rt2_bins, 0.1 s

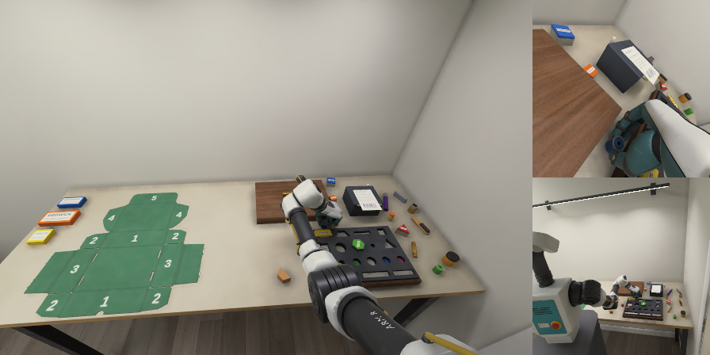R 550 -381 32, 0 1 -100, 2 -100 -1, 17, tips 15 29 124, 24 61 126, 6 62 125, -10 40 61, -21 40 55. Base. Camera 76 -25 706, 75 -19 -63, -25 -97 0

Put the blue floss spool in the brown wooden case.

0 128 128 128 128 128 128 248 128 129 128 128 127 128 128 128 128 128 128 128 128 128 128 128 128 128
